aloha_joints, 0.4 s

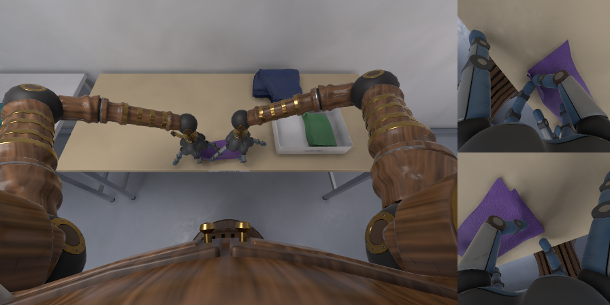R joints 29 77 -124 103 66 -62 -112, 552 -68 834, 0 -1 -100, -96 -28 0, 43, tips 0 -31 179, 146 0 158, 0 32 178, -146 0 157. L joints 39 78 -127 108 64 -60 -83, 541 147 833, 0 0 -100, 96 28 0, 0, tips 0 10 175, 123 0 175, 0 -8 173, -115 0 177. Torso joints 476. Base. Camera 103 -1 1701, 46 -2 -89, -3 -100 0
[0.676, 1.364, -2.213, 1.883, 1.120, -1.051, -1.455, 0.00, 0.000, 0.010, 0.175, 0.123, 0.000, 0.175, 0.000, -0.008, 0.173, -0.115, 0.000, 0.177, 0.502, 1.338, -2.158, 1.801, 1.155, -1.084, -1.951, 0.22, 0.000, -0.031, 0.179, 0.146, 0.000, 0.158, 0.000, 0.032, 0.178, -0.146, 0.000, 0.157, 0.476, 0.000, 0.000, 0.000]

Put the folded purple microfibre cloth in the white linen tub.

[0.676, 1.364, -2.212, 1.883, 1.120, -1.051, -1.455, 0.00, 0.000, 0.005, 0.171, 0.129, 0.000, 0.170, 0.000, 0.001, 0.168, -0.116, 0.000, 0.177, 0.503, 1.341, -2.155, 1.808, 1.157, -1.088, -1.948, 0.23, 0.000, -0.033, 0.179, 0.146, 0.000, 0.158, 0.000, 0.032, 0.178, -0.146, 0.000, 0.158, 0.476, 0.000, 0.000, 0.000]
